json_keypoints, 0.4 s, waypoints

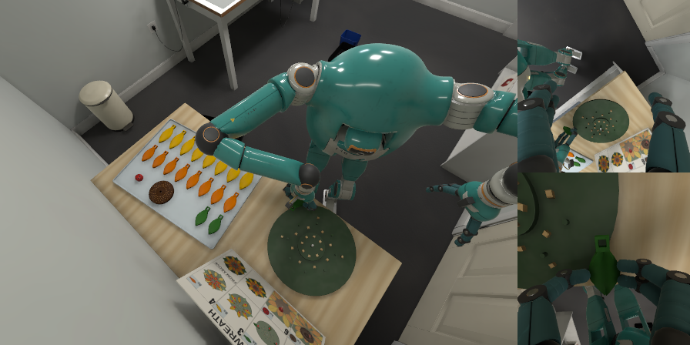R 330 -157 829, 0 -1 -100, -47 -89 1, 34, tips 0 -26 129, 12 24 130, -12 25 130. L 359 223 1059, 0 1 -100, 93 36 0, 126, tips 0 75 145, 12 -74 147, -12 -74 147. Base. Camera 640 -198 1711, -40 -14 -90, -24 97 -5
{"right": {"points": [330.5, -156.6, 949.2, 342.8, -133.3, 829.0, 317.7, -181.1, 829.3], "thumb": [0.0, -26.2, 129.3], "index": [11.5, 24.4, 130.1], "middle": [-11.5, 25.4, 130.5]}, "left": {"points": [359.0, 222.0, 1179.0, 426.6, 249.8, 1059.0, 290.6, 196.6, 1059.0], "thumb": [0.0, 75.1, 145.4], "index": [11.5, -74.1, 146.5], "middle": [-11.5, -74.1, 146.5]}, "base": [0.0, 0.0, 0.000]}

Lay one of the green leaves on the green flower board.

{"right": {"points": [319.0, -94.8, 932.2, 320.1, -76.0, 812.1, 316.5, -114.9, 812.3], "thumb": [0.0, -23.2, 128.0], "index": [11.5, 22.5, 129.3], "middle": [-11.5, 23.0, 130.2]}, "left": {"points": [359.1, 222.3, 1178.6, 426.7, 250.0, 1058.6, 290.6, 196.7, 1058.7]}, "base": [0.0, 0.1, 0.000]}
